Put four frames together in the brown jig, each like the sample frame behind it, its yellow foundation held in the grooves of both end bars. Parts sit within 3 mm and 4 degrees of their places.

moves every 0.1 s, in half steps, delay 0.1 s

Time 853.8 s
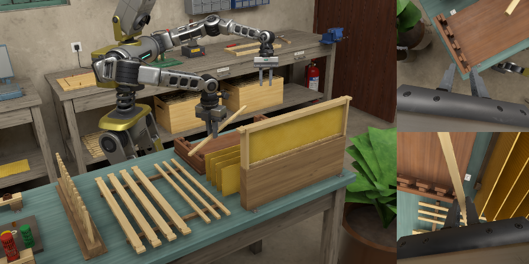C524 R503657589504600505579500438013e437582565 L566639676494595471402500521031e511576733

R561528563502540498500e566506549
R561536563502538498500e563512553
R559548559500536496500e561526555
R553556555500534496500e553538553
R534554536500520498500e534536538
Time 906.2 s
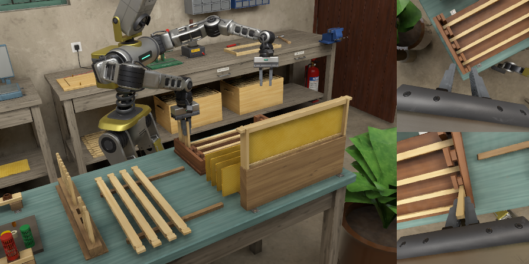C524 R474668616500600500412500453009e434585562 L566639676494595471402500521031e511577733

hold
hold
R500502500500500500527
hold
hold
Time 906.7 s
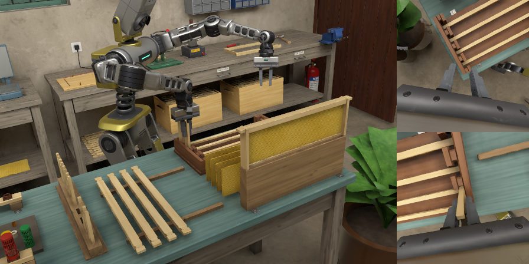C524 R474668616500600500412500453036e434586563 L566639676494595471402500521031e511577733

hold
R500486500
R500460500
R500440500
R500430500
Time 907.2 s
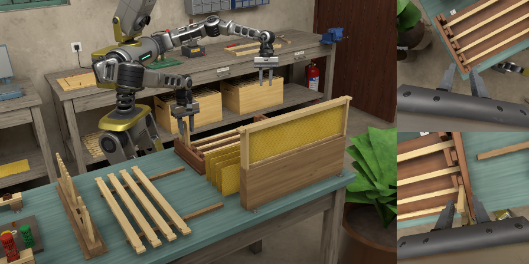C524 R474661616500600500412500453036e432582562 L566639676494595471402500521031e511577733

R495430488e470466493
R482438463e443472479
R465450438500500500500e417488470
R452466418e392506463
R445480407e383522468
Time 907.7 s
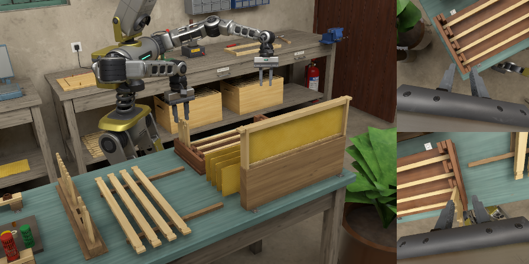C524 R467646604500600500412500453036e414578556 L566639676494595471402500521031e511577733

R441490407e379534476
R437496407e382542488
R437502407
R437506407
R437508407
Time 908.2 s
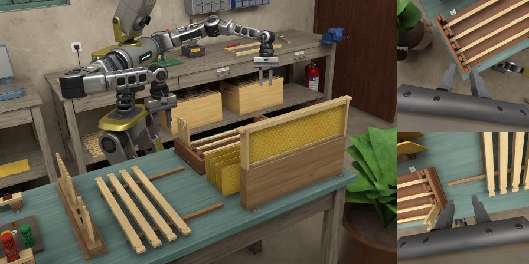C524 R450645579500600500412501453036e382590554 L566639676494595471402500521031e511577733

R435508407
R435508405
R437510405e434546531
R437510405
R437508405
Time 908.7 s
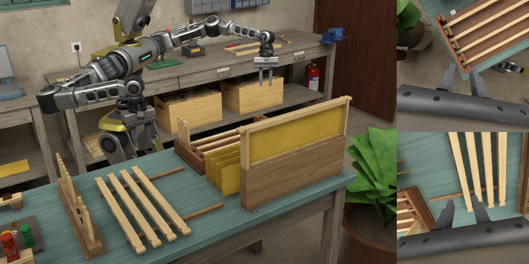C524 R433647554500600500412501453036e361603561 L566639676494595471402500521031e511577733

R437508405
R439508405498498502500e477518517
R441508403e485512511
R441508403e494506506
R439508403
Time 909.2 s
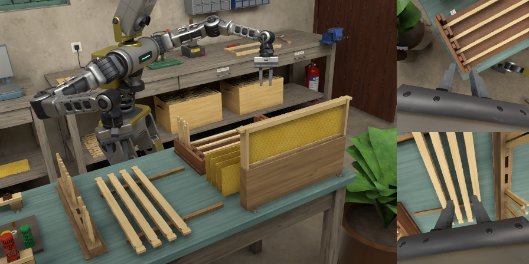C524 R416649528500600500412500452036e355607566 L566639676494595471402500521031e511577733

R441506403
R441506401
R443506401e525486481
R445506403e533484478
R454506416e535480478
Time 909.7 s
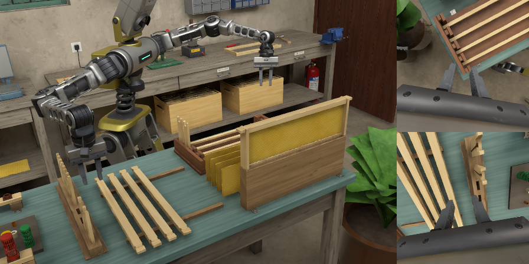C524 R400651503500600501412500452036e360603562 L566639676494595471402500521031e511577733

R467506438
R482502463
hold
R500500494
hold
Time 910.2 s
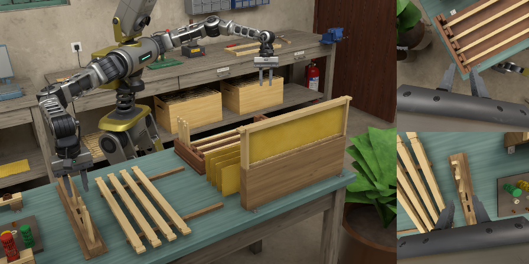C524 R395652494500600500412500452036e365600560 L566639676494595471402500521031e511577733

hold
R502520500
R502542500
R502556500
R502558500
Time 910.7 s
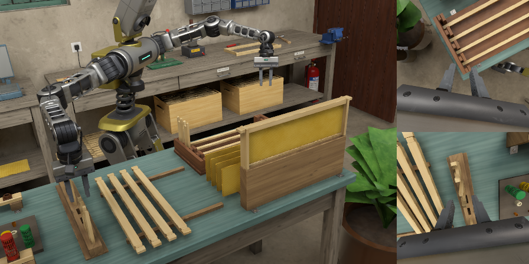C524 R395660494499600500412499452036e365600559 L566639676494595471402500521031e511577733

R500556500
R500552500
R500542500
R500530500
R500518500
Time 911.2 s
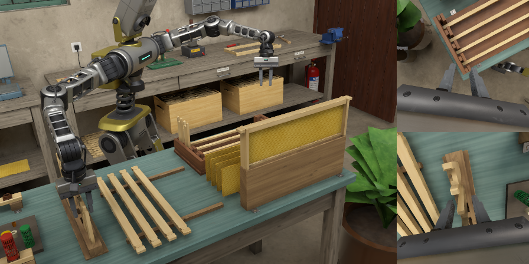C524 R395672494500600500412499452036e368599558 L566639676494595471402500521031e511577733

R500510500
hold
hold
R498500500500500500464
hold
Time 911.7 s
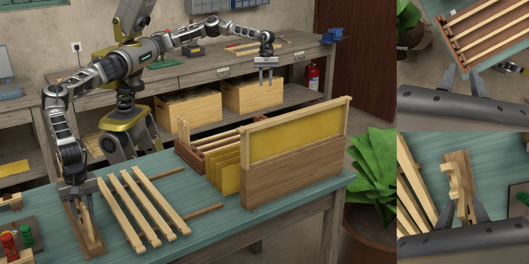C524 R395674494500600500412499452016e368599558 L566639676494595471402500521031e511577733

R500500500
hold
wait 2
R500474500
R502448502
R511440515
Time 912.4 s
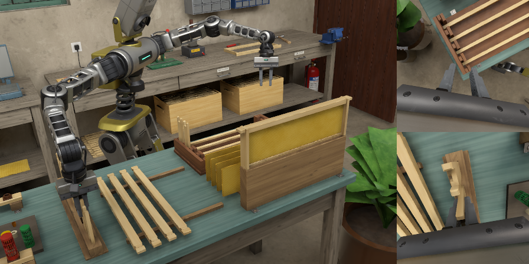C524 R395668494500600499412500452009e366599559 L566639676494595471402500521031e511577733

R525448529
R545468552
R562488575
R570498588
R570500590
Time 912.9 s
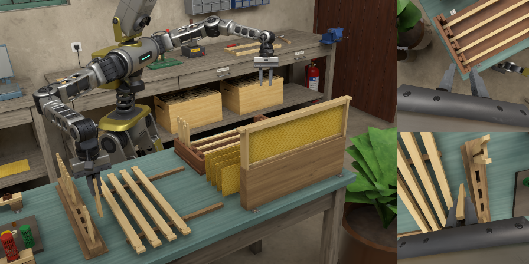C524 R408661510499600499412499452009e359601563 L566639676494595471402500521031e511577733

R570498590
R568496591
R568494591
R568492591
R568492589
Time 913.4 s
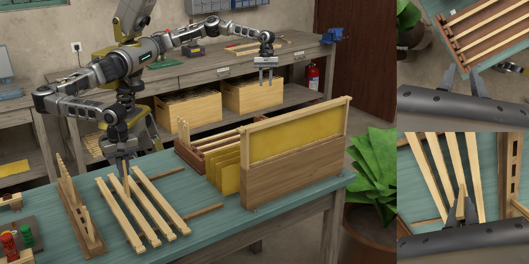C524 R426659534500600499412499452009e360600562 L566639676494595471402500521031e511577733

R568494589
R570496588
R572496586
R572494586
R572492588e575476478
